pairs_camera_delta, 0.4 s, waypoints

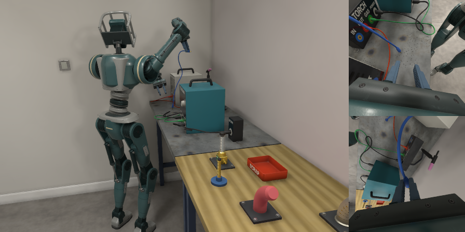R 94 -483 1946, 38 91 15, 61 -36 71, 12. L -96 -190 2202, 32 86 -39, -95 29 -12, 36. Base. Camera 1487, -3 -95 -30

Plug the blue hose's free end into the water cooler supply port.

R: position x=+0 y=+0 z=+0 grip=-12 | L: position x=+44 y=+52 z=-13 rotation rx=-20.8 ry=-19.5 rz=+1.1 | base forward=+0 left=+0 turn_left=+0.0
